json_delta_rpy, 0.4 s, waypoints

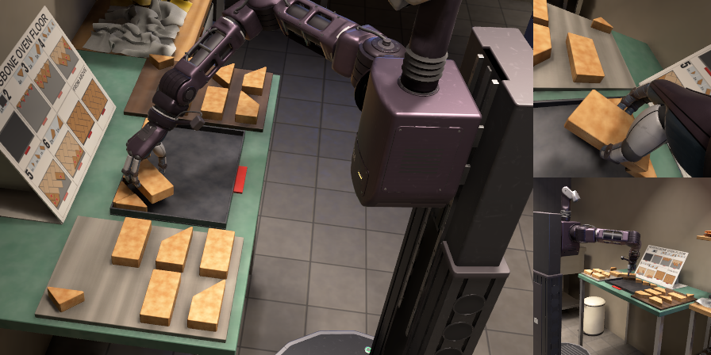R 509 -197 864, -6 9 -99, 82 57 0, 49, tips 13 8 105, 20 69 105, 5 69 105, -9 36 47, -18 35 42. Base. Camera 424 962 1876, -11 -75 -65, -99 7 8

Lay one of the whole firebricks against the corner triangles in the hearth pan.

{"arm": {"position": {"x": 2.0, "y": 1.6, "z": -17.2}, "rotation": {"roll": 0.3, "pitch": 0.0, "yaw": 0.5}, "grip": 0.43, "thumb": {"thumb_x": 1.2, "thumb_y": 21.2, "thumb_z": -2.9}, "index": {"index_x": -0.8, "index_y": -11.3, "index_z": -1.0}, "middle": {"middle_x": 0.2, "middle_y": -10.5, "middle_z": -2.0}, "ring": {"ring_x": -0.2, "ring_y": 0.2, "ring_z": -0.3}, "little": {"little_x": 0.3, "little_y": 0.0, "little_z": 0.0}}, "base": {"forward": -0.1, "left": 0.0, "turn_left": 0.0}}
